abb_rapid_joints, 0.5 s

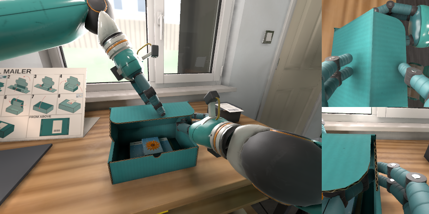R joints 34 37 -51 119 -24 -60 155, 525 -82 907, 94 21 -25, 24 -97 8, 0, tips 0 -7 145, 12 7 146, -12 7 146. L joints 70 37 -42 88 86 -84 72, 501 12 961, -2 -51 -86, -96 -23 16, 70, tips 0 44 145, 12 -42 147, -12 -43 147. Torso joints 477. Base. Head 0 20. Camera 201 0 1071, 94 0 -35, 0 -100 0
T_ROB_R: MoveAbsJ [34.1,37.0,-50.9,118.6,-24.5,-60.2,154.6], vmax, fine, tool0;
T_ROB_R: g_MoveTo 0.0;
T_ROB_R: Set_thumb [0.0,-7.0,145.0];
T_ROB_R: Set_index [11.5,7.1,146.0];
T_ROB_R: Set_middle [-11.5,6.6,146.4];
T_ROB_L: MoveAbsJ [70.2,36.5,-41.7,87.9,86.1,-83.7,72.4], vmax, fine, tool0;
T_ROB_L: g_MoveTo 69.7;
T_ROB_L: Set_thumb [0.0,44.3,145.2];
T_ROB_L: Set_index [11.5,-42.4,146.7];
T_ROB_L: Set_middle [-11.5,-42.6,146.8];
Set_torso [477.1];
Set_base [0.0,0.0,0.0];
Set_head [-0.2,20.4];

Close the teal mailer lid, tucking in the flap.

T_ROB_R: MoveAbsJ [34.1,37.1,-50.8,118.4,-24.5,-60.1,154.7], vmax, fine, tool0;
T_ROB_R: Set_thumb [0.0,15.9,131.7];
T_ROB_R: Set_index [11.5,-13.9,134.6];
T_ROB_R: Set_middle [-11.5,-11.5,137.3];
T_ROB_L: MoveAbsJ [70.1,36.4,-41.8,87.6,85.9,-83.6,72.2], vmax, fine, tool0;
T_ROB_L: g_MoveTo 70.3;
T_ROB_L: Set_thumb [0.0,45.0,145.6];
T_ROB_L: Set_index [11.5,-42.7,146.8];
T_ROB_L: Set_middle [-11.5,-42.5,147.0];
Set_base [-0.1,-0.1,0.0];
